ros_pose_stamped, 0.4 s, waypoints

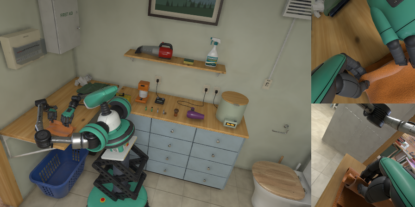R 415 40 931, 0 26 -97, -3 97 26, 4, tips 16 41 122, 20 61 126, 4 60 125, -12 57 122, -28 56 109. L 556 49 930, -3 19 -98, -12 97 19, 1, tips 17 -42 123, 21 -60 126, 4 -57 125, -13 -52 122, -28 -54 109. Base. Camera -540 1129 2011, 20 -83 -52, -95 -30 10
right_pose: {position: {x: 0.4145, y: 0.0404, z: 0.9305}, orientation: {x: 0.014, y: -0.991, z: -0.130, w: 0.000}}
right_gripper: {position: 0.0044}
right_thumb: {thumb_x: 0.0155, thumb_y: 0.0413, thumb_z: 0.1219}
right_index: {index_x: 0.0204, index_y: 0.0611, index_z: 0.1257}
right_middle: {middle_x: 0.0036, middle_y: 0.0605, middle_z: 0.1253}
right_ring: {ring_x: -0.0125, ring_y: 0.0568, ring_z: 0.1220}
right_little: {little_x: -0.0278, little_y: 0.0565, little_z: 0.1094}
left_pose: {position: {x: 0.5565, y: 0.0489, z: 0.9296}, orientation: {x: 0.063, y: -0.993, z: -0.095, w: 0.007}}
left_gripper: {position: 0.0014}
left_thumb: {thumb_x: 0.0174, thumb_y: -0.0419, thumb_z: 0.1228}
left_index: {index_x: 0.0215, index_y: -0.0598, index_z: 0.1262}
left_middle: {middle_x: 0.0044, middle_y: -0.0567, middle_z: 0.1249}
left_ring: {ring_x: -0.0127, ring_y: -0.0521, ring_z: 0.1219}
left_little: {little_x: -0.0280, little_y: -0.0544, little_z: 0.1090}
base: {forward: 0.0000, left: 0.0000, turn_left: 0.000}

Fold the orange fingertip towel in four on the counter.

right_pose: {position: {x: 0.4154, y: 0.0290, z: 0.9120}, orientation: {x: 0.014, y: -0.988, z: -0.155, w: 0.001}}
right_gripper: {position: 0.0000}
right_thumb: {thumb_x: 0.0177, thumb_y: 0.0559, thumb_z: 0.1161}
right_index: {index_x: 0.0199, index_y: 0.0469, index_z: 0.1207}
right_middle: {middle_x: 0.0045, middle_y: 0.0553, middle_z: 0.1225}
right_ring: {ring_x: -0.0122, ring_y: 0.0547, ring_z: 0.1212}
right_little: {little_x: -0.0277, little_y: 0.0564, little_z: 0.1094}
left_pose: {position: {x: 0.5582, y: 0.0338, z: 0.9112}, orientation: {x: 0.064, y: -0.991, z: -0.120, w: 0.004}}
left_gripper: {position: 0.0000}
left_thumb: {thumb_x: 0.0179, thumb_y: -0.0592, thumb_z: 0.1154}
left_index: {index_x: 0.0203, index_y: -0.0441, index_z: 0.1202}
left_middle: {middle_x: 0.0039, middle_y: -0.0521, middle_z: 0.1227}
left_ring: {ring_x: -0.0127, ring_y: -0.0529, ring_z: 0.1219}
left_little: {little_x: -0.0279, little_y: -0.0552, little_z: 0.1090}
